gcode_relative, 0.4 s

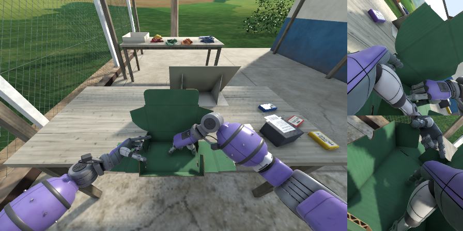R 454 -36 793, 1 1 -100, -1 100 1, 70, tips 15 -12 123, 15 102 125, 6 44 74, -10 40 66. L 440 114 866, 0 -100 -3, -99 -1 15, 72, tips 15 12 123, 16 -105 124, 6 -44 75, -10 -41 66. Base. Head 0 43. Camera 176 0 1291, 73 0 -68, 0 -100 0

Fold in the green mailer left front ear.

T1 G91 G1 X0.0 Y0.0 Z0.0 A0.0 B0.0 C0.0 S54.9
T2 G91 G1 X-4.0 Y0.4 Z-2.5 A0.3 B-2.0 C-0.2 S72.4
T2 M100 (middle) 0.0 0.0 -0.9
